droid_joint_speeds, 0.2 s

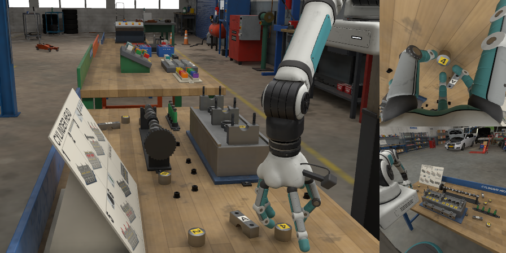R joints -49 82 50 1 56 69, 486 491 48, -10 -10 -99, 93 -36 -6, 47, tips 0 -31 146, 113 -37 129, 18 26 146, -18 26 147, -113 -37 129. Torso joints 862. Base. Camera 816 1286 466, -16 -95 -26, -99 16 1

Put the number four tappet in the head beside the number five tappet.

[0.00, 0.08, -0.07, 0.00, -0.01, 0.00, 0.72, 0.000, 0.008, -0.001, 0.000, 0.000, 0.000, -0.005, -0.011, 0.000, 0.010, -0.016, 0.000, 0.000, 0.000, 0.000, 0.000, 0.000, 0.000, 0.00]
